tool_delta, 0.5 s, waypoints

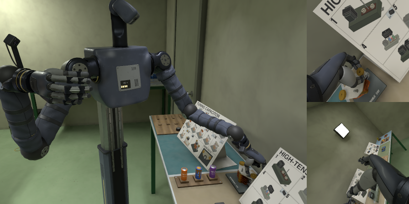R -176 109 519, 94 4 33, 33 1 -94, 96, tips 15 -12 123, 21 106 124, 4 106 125, -13 107 122, -28 104 102. L 471 630 808, 0 100 0, -97 0 23, 27, tips 18 -25 124, 24 -66 124, 7 -67 124, -10 -41 59, -22 -40 54. Base. Camera 711, 0 32 95, 100 0 0

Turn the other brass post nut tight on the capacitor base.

R500501500 L502500500500500386482t499489498i499502500m500504499r500501504l501501503 B500500499
